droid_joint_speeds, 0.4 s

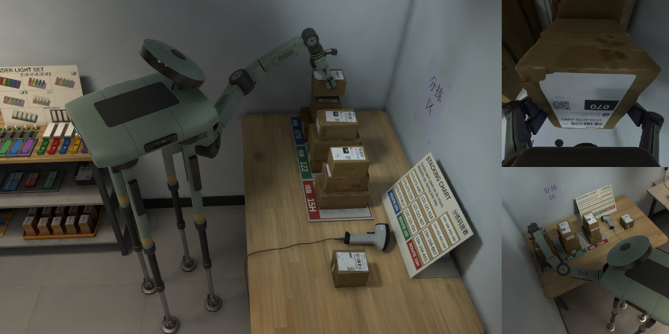R joints -36 104 63 57 90 93 5, 923 27 313, 40 -23 -89, 49 87 0, 110. Torso joints 586. Base. Camera -353 -1283 1438, 39 61 -69, 84 -54 -1

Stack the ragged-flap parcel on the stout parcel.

[-0.02, -0.04, 0.01, 0.04, 0.01, -0.03, 0.01, 0.12, 0.000, 0.000, 0.000, 0.000]
